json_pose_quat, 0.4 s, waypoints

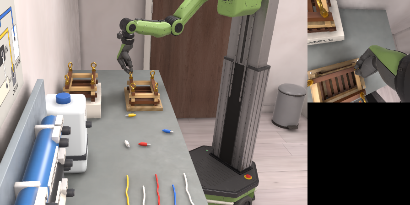R 608 -163 129, -13 56 -82, 19 -80 -57, 3, tips 14 36 124, 22 51 125, 4 59 126, -10 40 66. Base. Camera 1579 1264 784, -56 -70 -43, -79 61 5
{"arm": {"position": [0.608, -0.163, 0.129], "rotation": [0.299, -0.947, -0.110, 0.034], "gripper": 0.003, "thumb": [0.014, 0.036, 0.124], "index": [0.022, 0.051, 0.125], "middle": [0.004, 0.059, 0.126], "ring": [-0.010, 0.040, 0.066]}, "base": [0.000, 0.000, 0.000]}

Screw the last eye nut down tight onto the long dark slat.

{"arm": {"position": [0.605, -0.160, 0.125], "rotation": [0.303, -0.950, -0.076, 0.027], "gripper": 0.000, "thumb": [0.011, 0.040, 0.125], "index": [0.021, 0.049, 0.124], "middle": [0.005, 0.044, 0.119], "ring": [-0.010, 0.041, 0.065]}}
